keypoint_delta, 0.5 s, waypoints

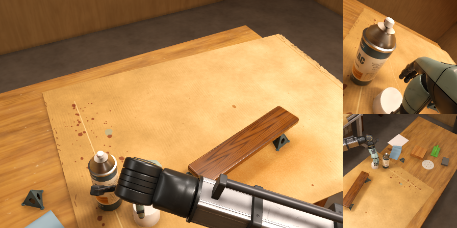R -66 715 491, 0 100 0, 5 0 100, 81, tips 15 -1 124, 21 95 125, 4 95 125, -13 96 122. Camera 807, 0 68 73, 100 0 0

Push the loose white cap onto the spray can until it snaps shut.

R500559500502501519500501480t501510500i500490500m500490500r500493500
